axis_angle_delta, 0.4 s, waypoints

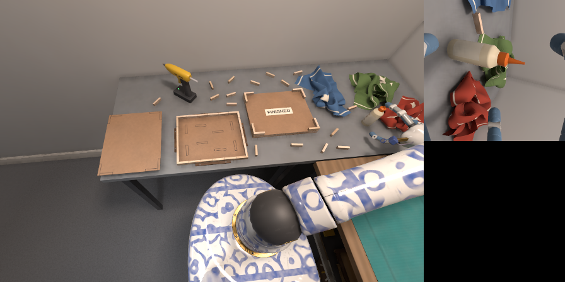R 369 -561 107, 92 1 -39, 34 -50 80, 128, tips 0 -72 147, 62 36 147, -62 36 147. Base. Head -6 60. Camera 6 144 703, 49 -5 -87, -10 -100 0

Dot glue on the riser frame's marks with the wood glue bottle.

position: 0.0 0.0 -3.7; rotation: -0.04 -1.00 0.00 7.0; gripper: 10.2; thumb: 0.0 1.0 0.0; index: -1.4 -0.8 0.0; middle: 1.4 -0.8 0.0
base: 0.0 0.0 0.0
